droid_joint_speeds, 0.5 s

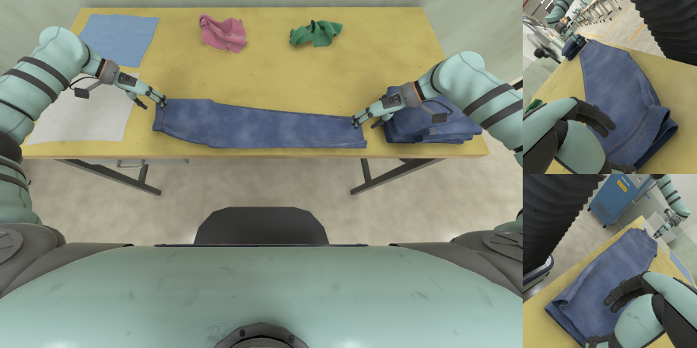R joints 37 72 -36 91 137 -85 -52, 448 -330 849, 0 1 -100, 0 100 1, 42, tips 13 12 104, 18 66 105, 4 67 105. L joints 53 63 -45 64 143 -95 -60, 523 356 849, 0 -1 -100, 0 100 -1, 47, tips 13 -9 104, 18 -69 105, 3 -69 105. Torso joints 230. Base. Head 0 63. Camera 125 0 1325, 32 0 -95, 0 -100 0

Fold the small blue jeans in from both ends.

[-0.07, -0.14, 0.02, -0.17, 0.00, 0.02, -0.19, 0.47, 0.000, 0.000, 0.000, 0.000, 0.000, 0.000, 0.000, 0.000, 0.000, -0.06, -0.14, 0.04, -0.21, 0.01, 0.00, -0.19, 0.41, 0.000, 0.000, 0.000, 0.000, 0.000, 0.000, 0.000, 0.000, 0.000, 0.000, 0.000, 0.000, 0.000, 0.00, 0.00]
